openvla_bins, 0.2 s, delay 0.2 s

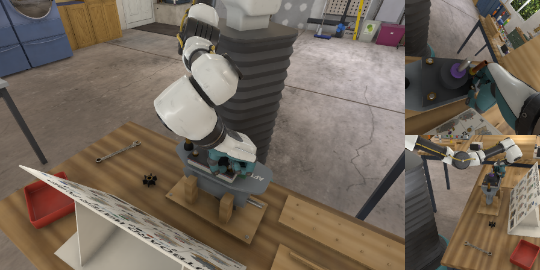R 62 83 503, -1 79 61, 95 -19 26, 8, tips 17 31 106, 18 63 108, 6 43 74, -10 40 66, -21 39 59. Base. Camera 562, 1 -79 -61

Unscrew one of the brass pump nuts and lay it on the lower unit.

127 127 128 128 179 168 20 128 128 128 128 128 128 128 128 128 128 128 128 128 128 128 128 128 128
